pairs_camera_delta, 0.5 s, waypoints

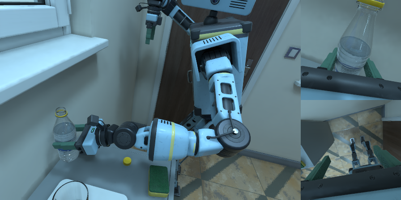R -2 -320 860, -15 84 52, 19 -50 85, 110. L -280 118 525, -99 5 10, 5 -58 81, 59. Camera 537, 14 -84 -53

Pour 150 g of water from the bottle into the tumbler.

R: position x=+0 y=+0 z=+0 | L: position x=+21 y=+3 z=-22 rotation rx=+19.9 ry=-5.3 rz=+1.7 grip=-9
